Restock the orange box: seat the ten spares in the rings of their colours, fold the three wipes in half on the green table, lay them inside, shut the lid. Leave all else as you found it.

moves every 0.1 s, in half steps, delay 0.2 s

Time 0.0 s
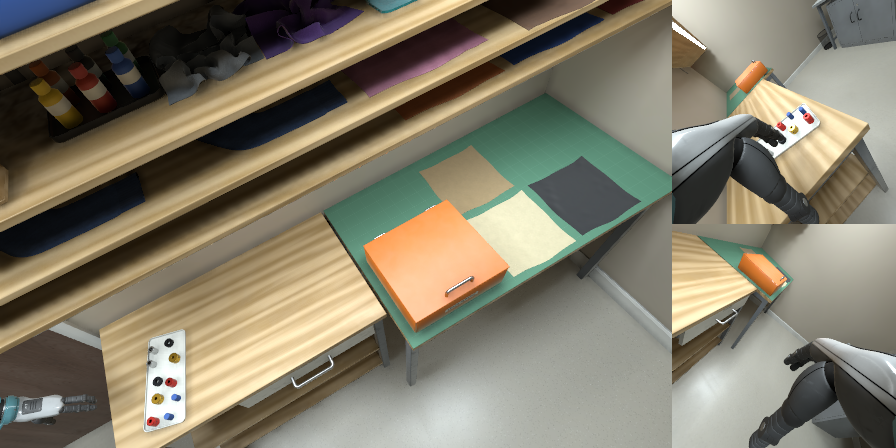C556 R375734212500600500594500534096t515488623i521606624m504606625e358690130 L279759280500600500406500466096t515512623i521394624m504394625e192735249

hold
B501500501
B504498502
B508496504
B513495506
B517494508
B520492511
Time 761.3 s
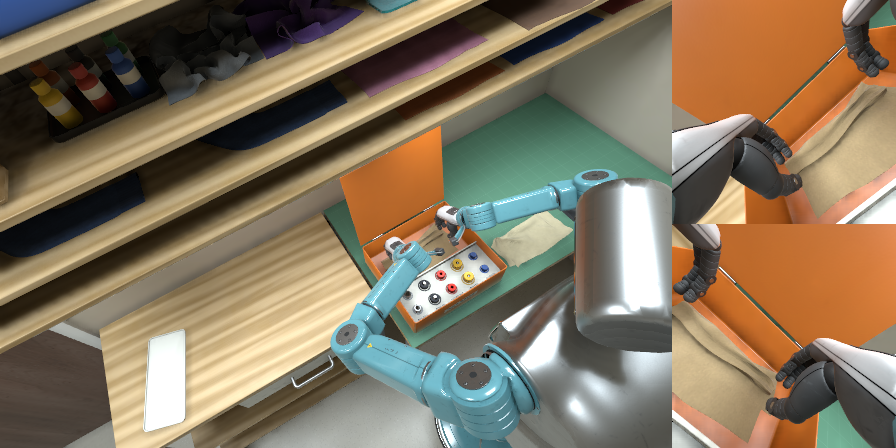C556 R553771412500600500450500587026t515526624i521568626m504567625e638712396 L512771388500600500548500413027t515474624i521432626m504433625e484713306

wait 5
L502500501
hold
hold
hold
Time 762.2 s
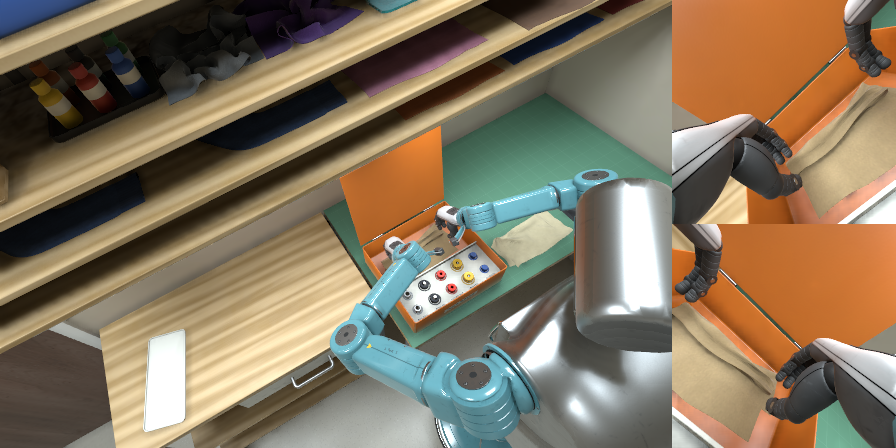C556 R553771412500600500450500587026t515526624i521568626m504567625e638712396 L513771388500600500548500412027t515474624i521432626m504433625e484713306

R504506500499502502500t500496500i500504499m500505500 L501506498e499496502
R510512503500504504500t500494500i500506499m500507500 L499514497
R516522503500506504500t500494500i500505500 L498524499
R517528502499508506500 L499532497498500499500
R514532503498508508500 L499534497
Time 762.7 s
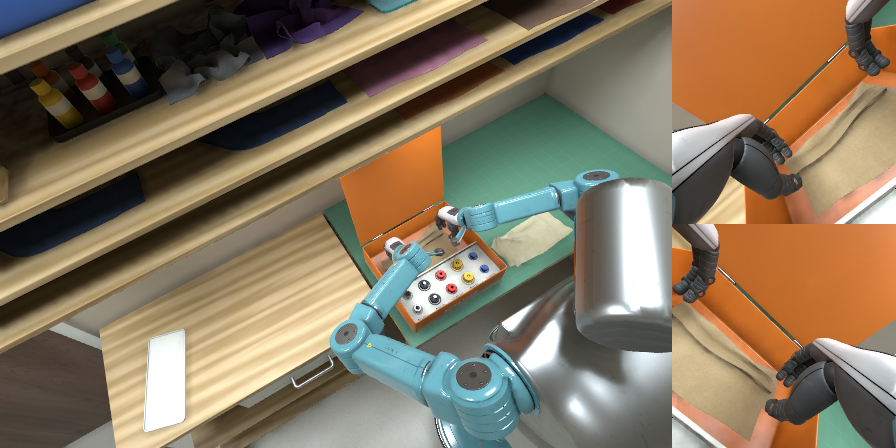C556 R555773412498600500452499588035t515522624i521572625m504572625e641713396 L513773388500600500548500413027t515474624i521432626m504433625e484713306

R513534504498508508500 L497532496
R512534503499508506500 L499532497
R508534502497506505500 L499532497498500499500
R504530502 L499530497
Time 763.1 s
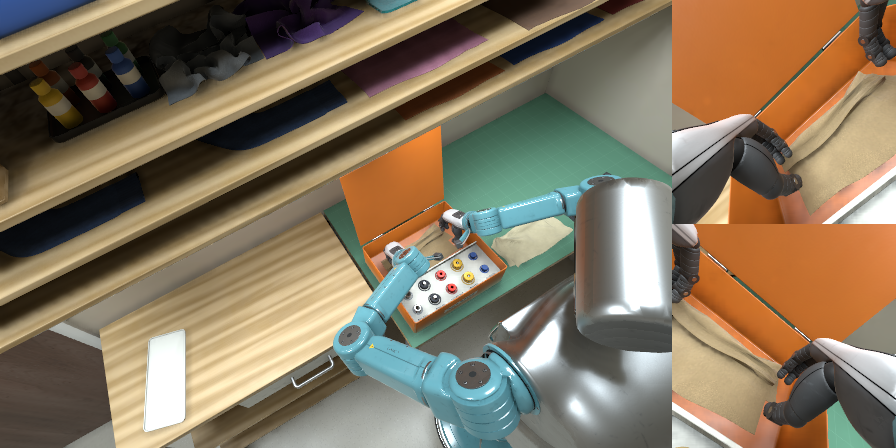C556 R557778413494600499457498590039t515520624i521574626m504574625e643716394 L512779388500600499548499412027t515474624i521432626m504433625e486715305

R504526502498502504500 L499526497498500499500
R502520501 L499518497
R500516500 L499512497498500499500
R498508499501500503500
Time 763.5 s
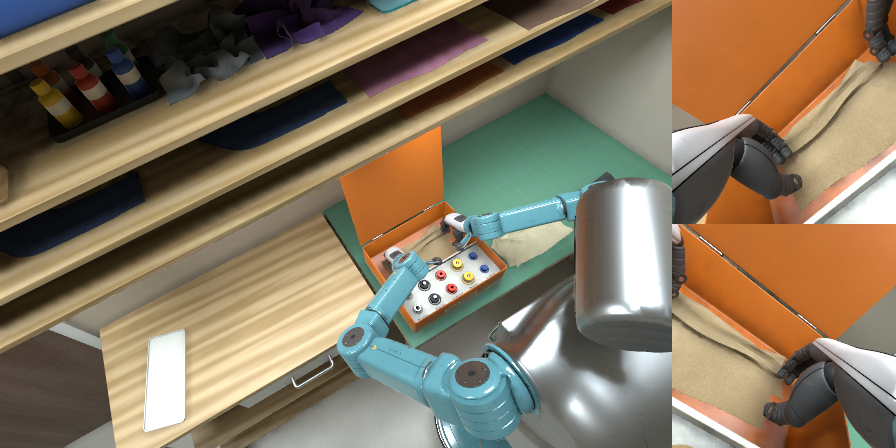C556 R558785413490600498460498592039t515520624i521574626m504574625e644719391 L512786387501600497548497412027t515474624i521432626m504433625e487718305

R500502500 L500504500
hold
hold
hold
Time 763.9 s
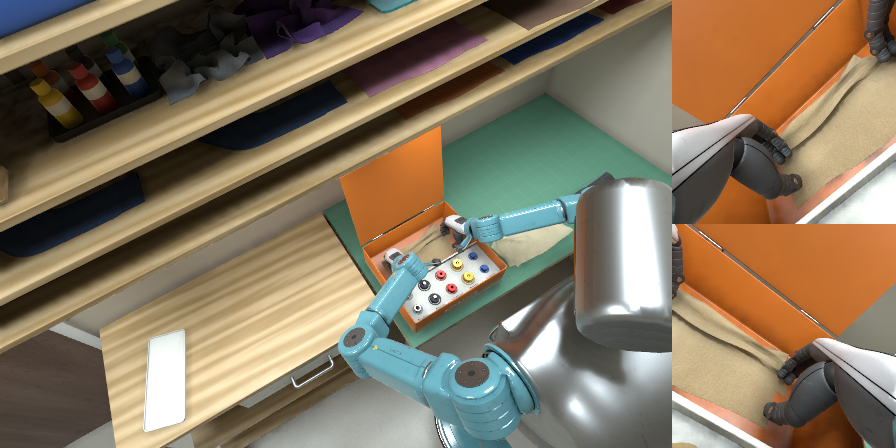C556 R558787413489599498460497592039t515520624i521574626m504574625e645720391 L512787387501600497548497412027t515474624i521432626m504433625e488718305

hold
R501502498 L500502500
R499504497 L500504500
R499506497 L500506500
R499506497 L500506500
R501506498
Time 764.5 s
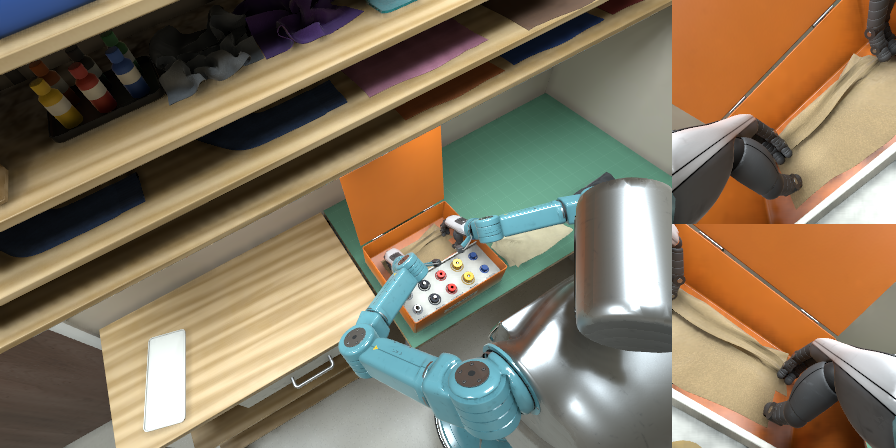C556 R558787413489599498460497592039t515520624i521574626m504574625e645720391 L512788387501600497548497412027t515474624i521432626m504433625e488718305

L500504500
R500504500 L500506500
R500504500 L501506498
R500504500 L501506498
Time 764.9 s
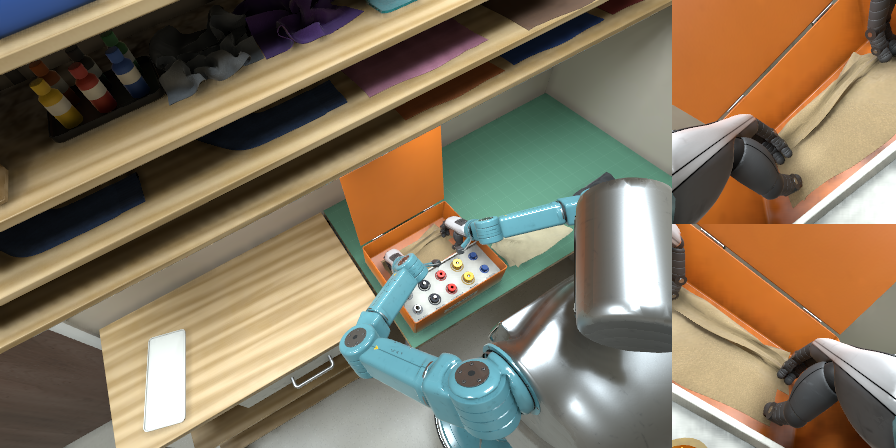C556 R558788412489599498460497592039t515520624i521574626m504574625e644721390 L512789387501600497548497412026t515474624i521433626m504433625e488719305

R500504500
R498506499
L501506498
hold
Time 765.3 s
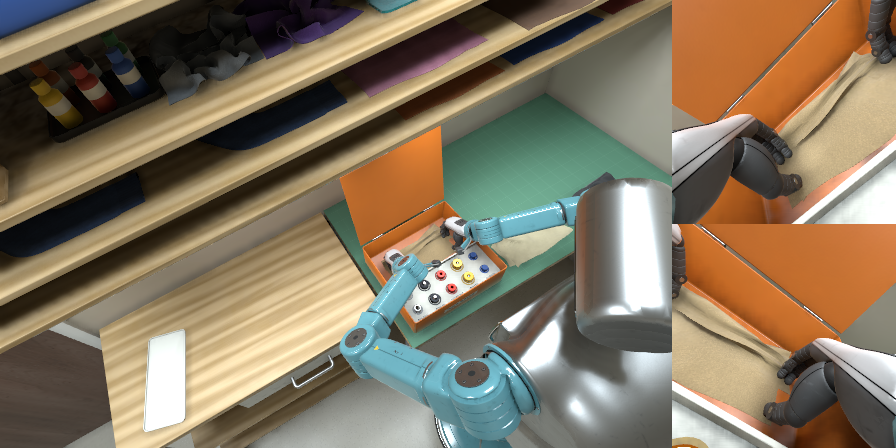C556 R558789412489599498460497592039t515520624i521574626m504574625e644721390 L512789387501600497548497412026t515474624i521433625m504433625e488719305

hold
Lm500499501
Rm499500501
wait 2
R502506501498500499500
R502506501496500498500m500501500
Rt500501501 Li501498500
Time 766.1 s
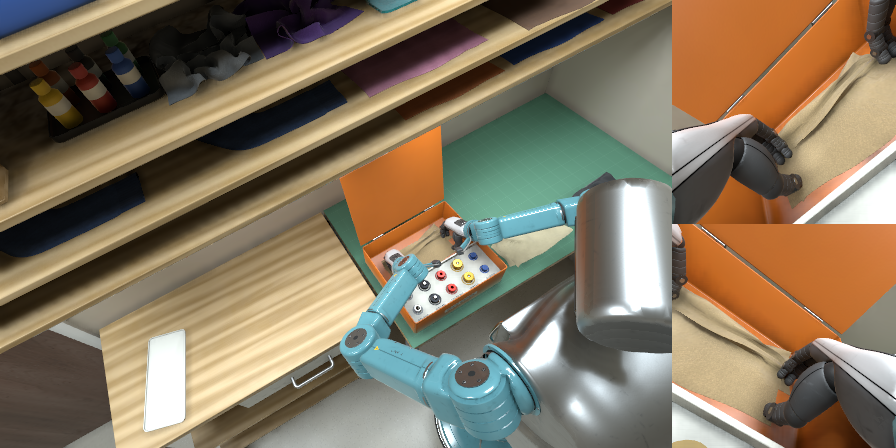C556 R558789412489599498460497591039t515519624i521574626m504573625e644721390 L512789387501600497548497413026t515474624i521433625m504433625e488719305

hold
Rt500501500m500502501 Lm500498501
hold
Li500499501
hold
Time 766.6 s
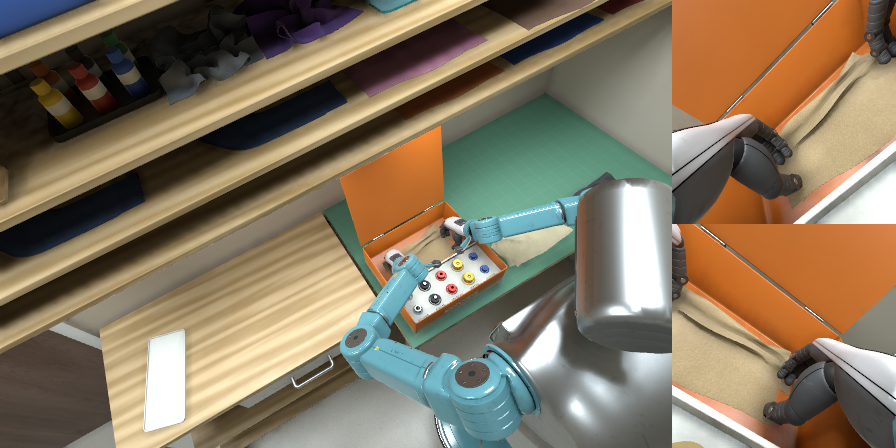C556 R558789412489599497460498591038t515520624i521574626m504573625e644721390 L512789387501600497548497412026t515474625i522433625m504433625e488719305

Lm499497501
Rm500502501
Rm500503501 Li500498500
Rt500502500i500497500m500499501
R501504498t500508500i500492500m500493501 Li500498500
R502506496t500512500i500487500m500488500
R503506495t500512500i500487500m500488500
R505506494t500510500i500493500 Lm500498501
R505506494t500504500i500495500m500496501
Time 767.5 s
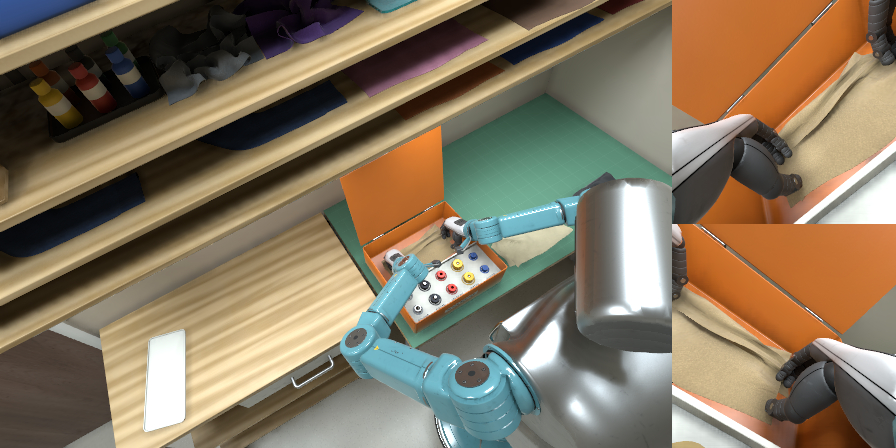C556 R558789412489599497460498591020t515529625i521564626m504564625e644721390 L512789387501600497548497412026t515474625i521433625m504433625e488719305

R504506493t500504500m500497501
R503506495t500504499i500494499m500499500
R504506495t500509497i500491497m500497499
R504506495t501510497i499491497 Lm501498501
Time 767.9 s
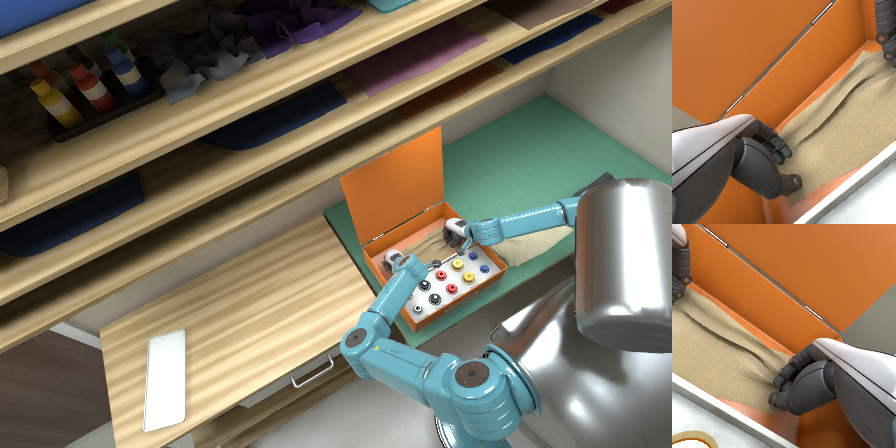C556 R559789411489599497460498591007t516535625i521558626m504557625e645721390 L512789387501600497548497412027t515474625i521433625m504433625e488719305

R503504495t500505498i499496498
R503504495t501503499i500497499 Li500499501
R503506495t501501500i500498500m500501501
R505506494t501500500
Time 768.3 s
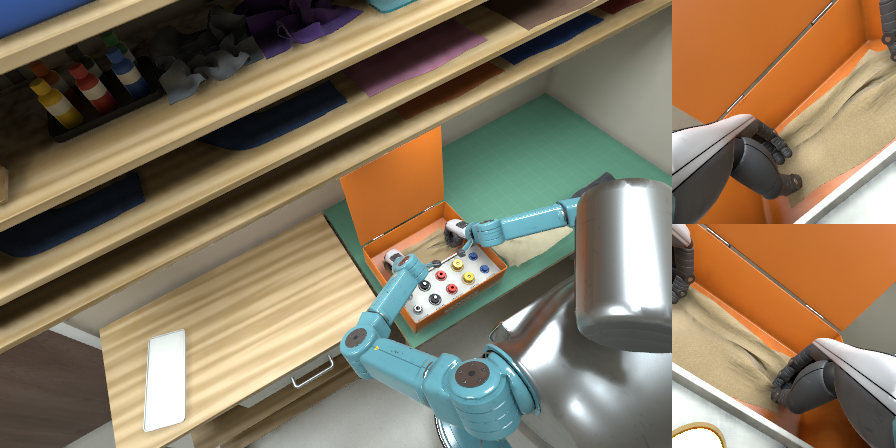C556 R559789410489599497460499592000t515540623i521553625m504554624e645722390 L512789387501600497548497412027t515474625i521433625m504433625e488719305

R505506494i500499500
Lm499498500
R502506496t500500501
R501506498m500501501
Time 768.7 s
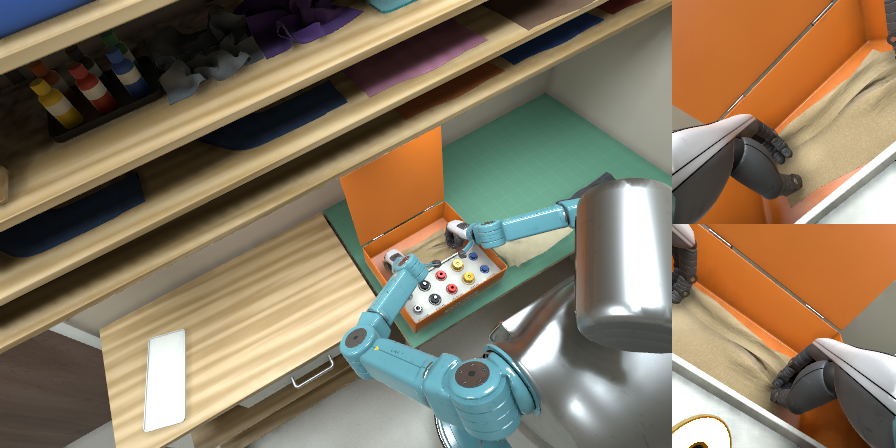C556 R560789409489599497460498591000t515539624i521553625m504554624e646722389 L512789387501600497548497412026t515474625i521433626m505432625e488719305

Li500498500
Lm500500501
Ri500498500m500500501
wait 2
Rt500501500
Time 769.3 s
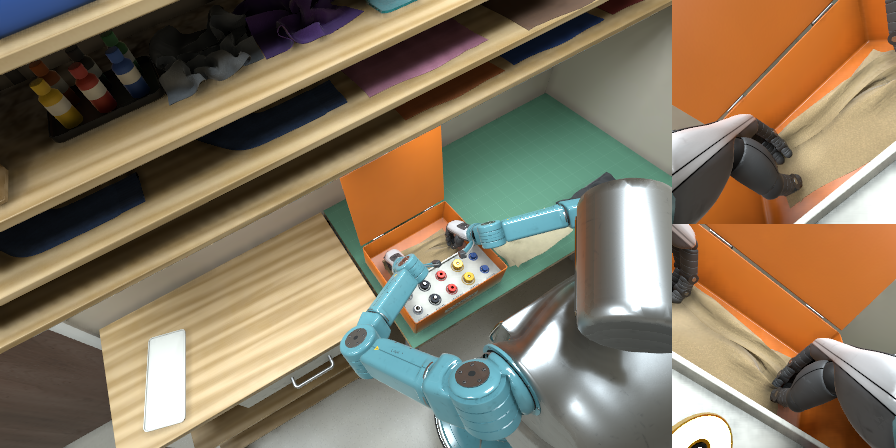C556 R560789409489599497460498591000t515539625i521553626m504553625e646722389 L512789387501600497548497412027t515474625i521433625m504432625e488719305

R500498500
R501492498
R500490500499500497500i500498499m500499500
R500492500
R498496499500500500500 Lm501499500
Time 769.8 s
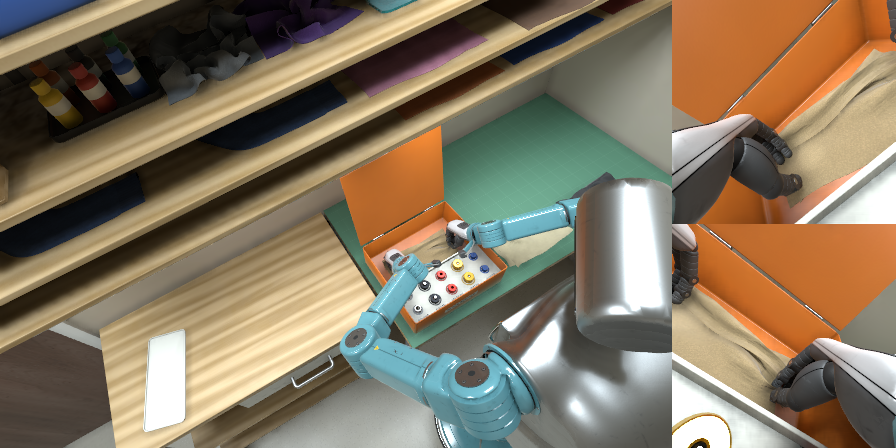C556 R560788408490599497460499592000t515539625i521552626m504554625e646721390 L512789387501600497548497412027t515474625i521433625m504432625e488719305

R500500500
hold
hold
hold
R498494504i500499500m500501500
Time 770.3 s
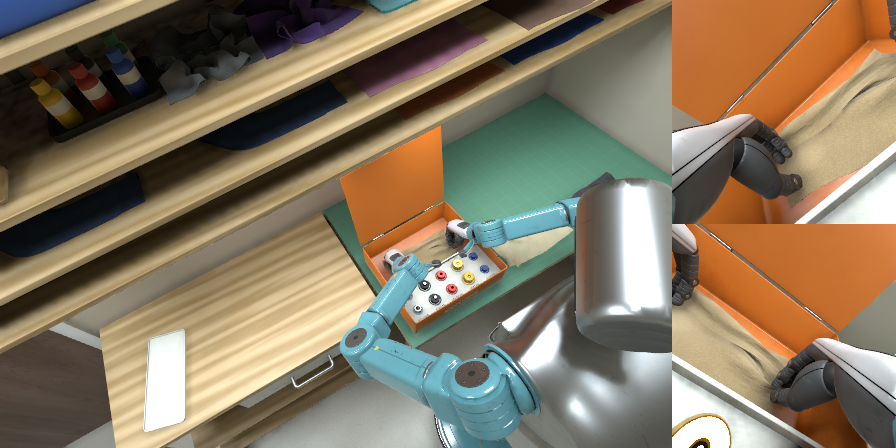C556 R560787408490599497460499592000t515539625i522552625m504553625e646721390 L512789387501600497548497412027t515474625i521433625m505432625e488719305

R498490504t500498499i500503500m500504500 Lm499500501
R496492503t500494499i500508500m500508500
Rt500492500i500510500m500509500
hold
R500500500 Lm500499500
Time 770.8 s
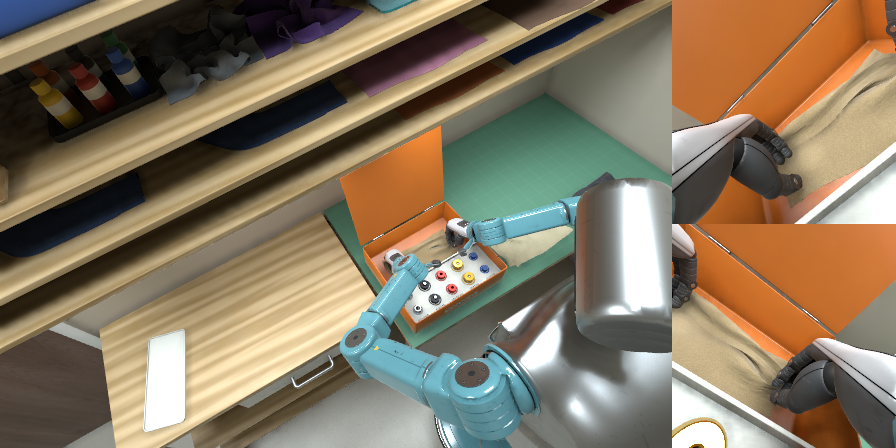C556 R560786409490599497460499592007t515536624i522557625m504558625e646721390 L512789387501600497548497412026t515474625i521433625m504433625e488719305

Rt500499500
Li501499500
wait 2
R499492502 L501496498i500499500
R497484501501498498500 L502484496
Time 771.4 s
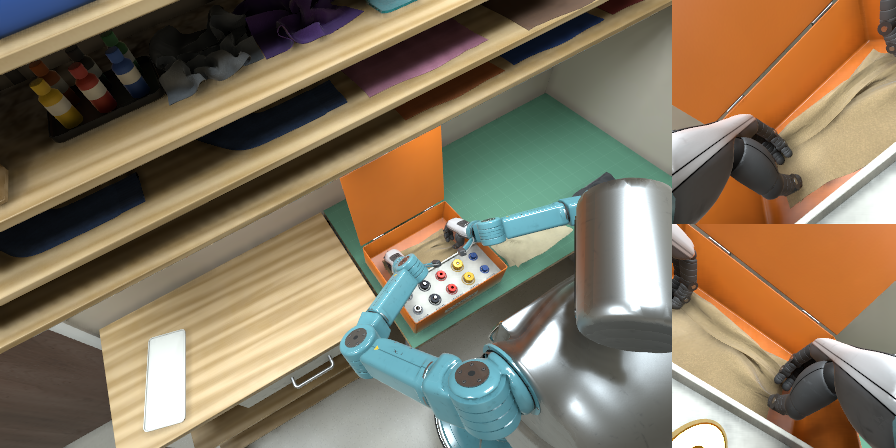C556 R560786409490599497460499592017t515531624i522563626m504563625e646721390 L512789387501600497548497412026t515474625i522433625m504433625e488719305

R495472502502496496500 L500468496499500497500
R495464502500494496500 L500458496i500501500
R494460504501494494500 L499454497
R495462502499494493500 L501454498
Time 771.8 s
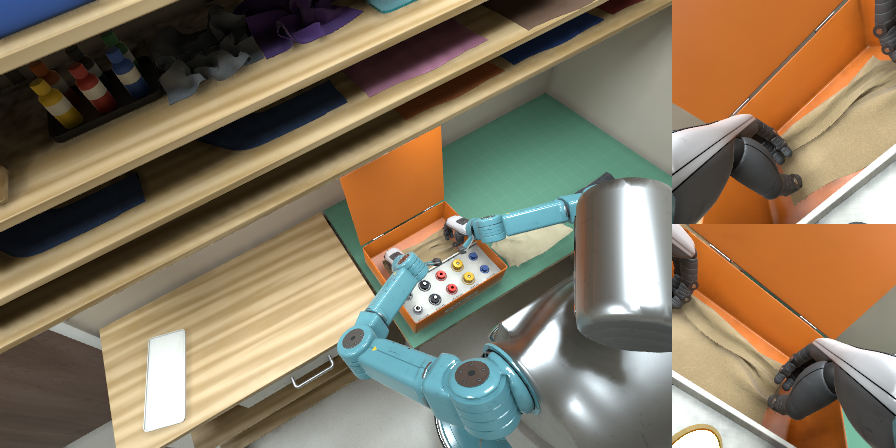C556 R559782409492600497458499591017t515531624i522563626m504563625e646720391 L512784386502600497548496413027t515474625i522432625m504432625e487718304

R493466501498496495500 L500458496
R493470501498496495500e491480513 L500464496
R495478502e490482511 L501474498
R496486503499498497500 L500482500
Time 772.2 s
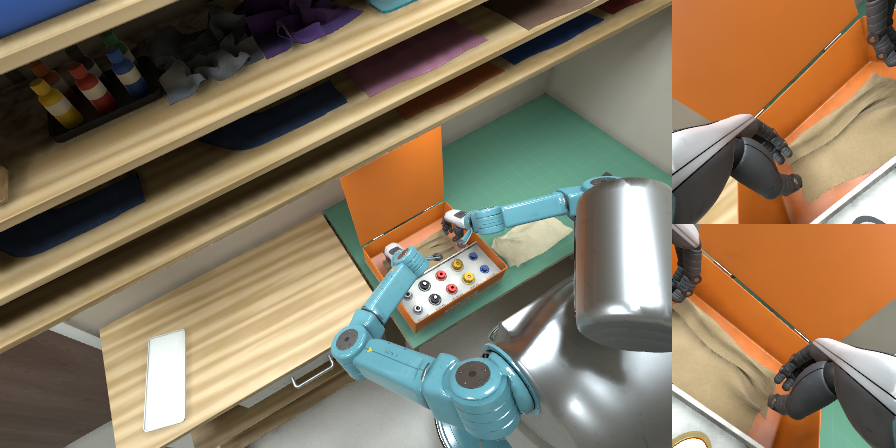C556 R558774409496600496455502589017t515531624i522563626m504563625e644716394 L512775385502600497548496412027t515474624i522433625m504432625e484715304

R497492501 L500490500
hold
R500500500
hold
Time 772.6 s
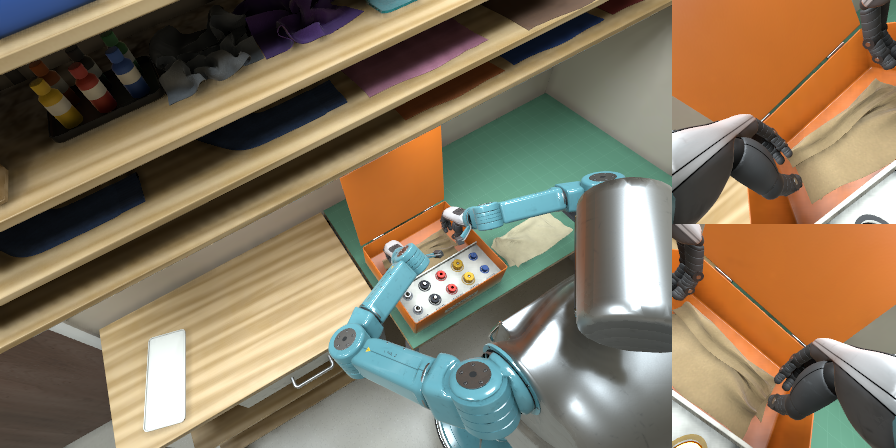C556 R557771410498600496454503589017t515531624i522563626m504563625e643713395 L512772385502600497548496412027t515474624i522433625m504432625e483713304

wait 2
R501506503501498498500t500497500i499503500m500503500 L498506504t500499500
R504514506504494497500t500491500i499508500m500508500 L496514509502502501500t501495499i499502500m500502500
R504524511506488496500t500490500i500510500m500510500 L492522512504502502500t500499500i500501500
R505530513509486495500t500492500 L490526515505500503500t500496499i500502499
R503532513510486494500 L489530517506500505500t500501500i500500501e508508506
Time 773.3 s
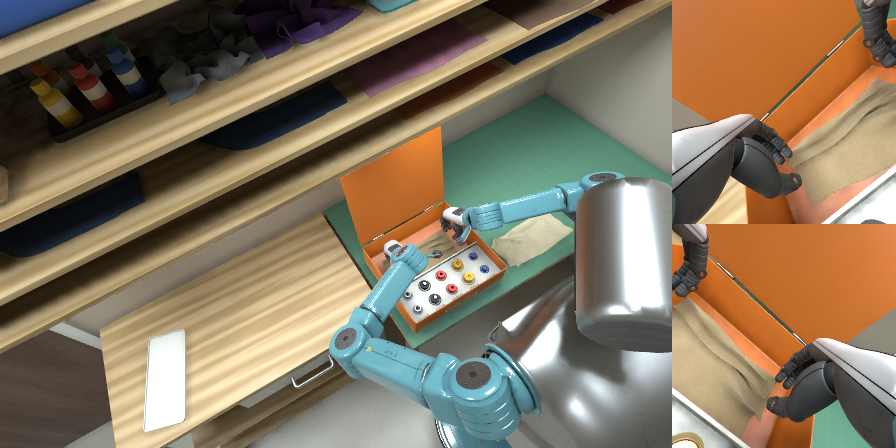C556 R558774411500600498450502586031t515524624i521570626m504570625e643714395 L512774387502600498547497412023t515472624i521434625m504434625e484714304

R502534510508486493500 L492532516i500499500e509508509
R502534510506488496500 L492532516504500502500e512510508
R502532510504490497500 L493532514e513510506
R501530507 L495530511
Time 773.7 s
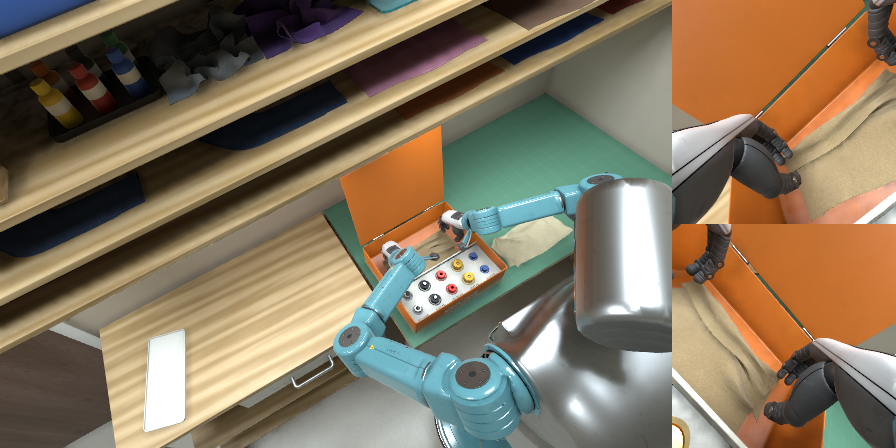C556 R558781414504600504442499581038t515520624i521573626m504573625e643715394 L509781390499600501548501412023t515472624i521434625m504434625e486716305

R500528504501496498500 L497526505
R499522502 L499520502
R500514500 L500514500
R500506500 L500508500
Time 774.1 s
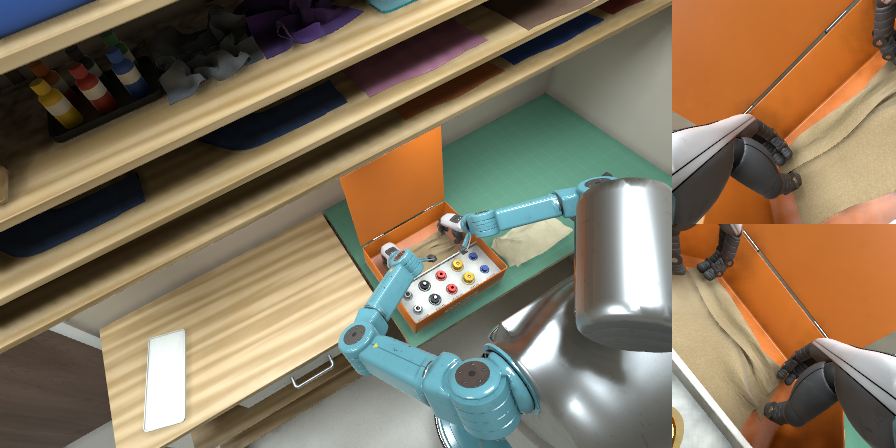C556 R559787415505600505439499579038t515520624i521573626m504573625e642717393 L509786392499600501548501412023t515472624i521433625m504434625e488718306

hold
hold
hold
R497502496504500502500 L499502502504500502500
R495504496505500504500 L499504502
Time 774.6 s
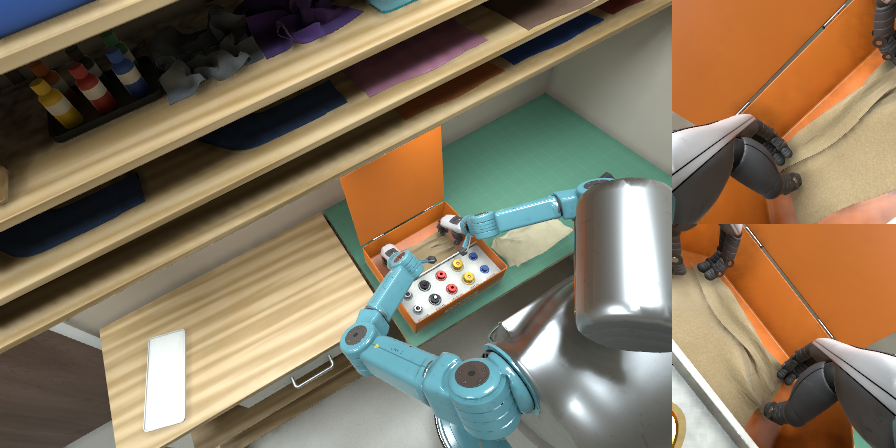C556 R559787415505600505439499579038t515520624i521573626m504573625e642717393 L509787392499600501548502412023t515472624i521433625m504434625e489718306

L500504500504500502500
R498502499
R500502500
hold
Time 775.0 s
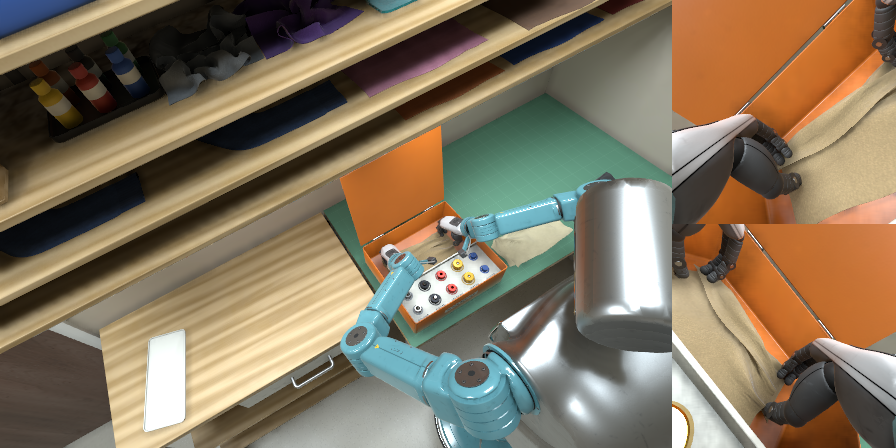C556 R558788414503600507439496579038t515520624i521573626m504573625e642718392 L509788392498600503548504412023t515472624i521433625m504434625e489719306

hold
L500502500
R500504500 L500504500
R500506500 L500506500
R500506500 L500508500
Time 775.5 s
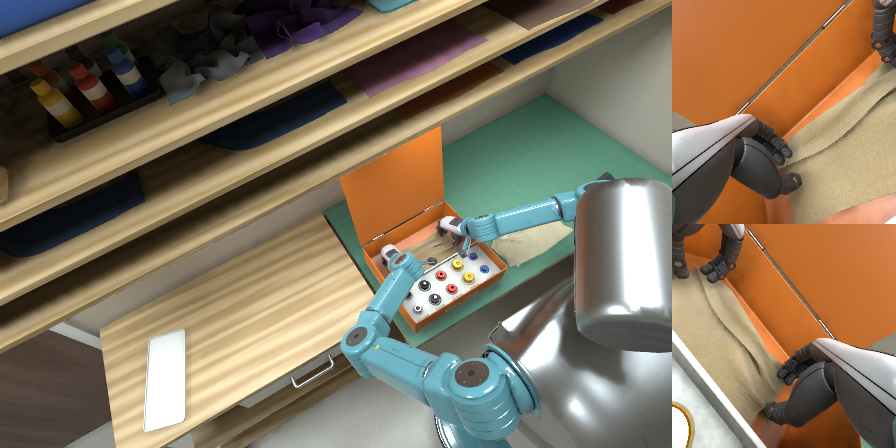C556 R558788414503600507439496579038t515520624i521573626m504573625e642718392 L509788392498600504548504412023t515472624i521433625m504434625e489719306

R501506503 L500508500
R501508503
hold
R502508501t501500500 Lt500501501
